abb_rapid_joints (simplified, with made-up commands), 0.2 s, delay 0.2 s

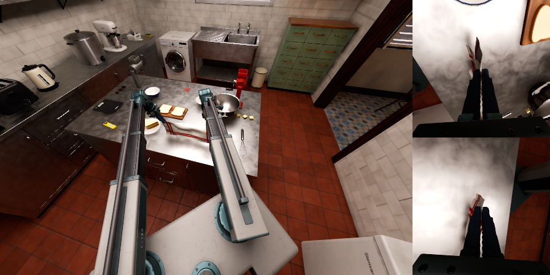R joints 19 98 102 -8 -109 -67, 534 -370 159, -36 -2 -93, -69 68 25, 3. L joints -16 178 179 20 -86 -122, 776 -121 159, -2 -35 -94, 68 -69 24, 3. Torso joints 794. Camera 29 -39 838, 54 -31 -78, -49 -87 0
T_ROB_R: MoveAbsJ [19.0,97.8,101.5,-8.2,-109.2,-67.3], v10, fine, tool0;
T_ROB_R: g_MoveTo 2.7;
T_ROB_L: MoveAbsJ [-15.9,177.9,179.5,20.1,-85.5,-122.1], v10, fine, tool0;
T_ROB_L: g_MoveTo 2.6;
Set_torso [793.7];

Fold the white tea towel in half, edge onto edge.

T_ROB_R: g_MoveTo 0.0;
T_ROB_L: g_MoveTo 0.0;
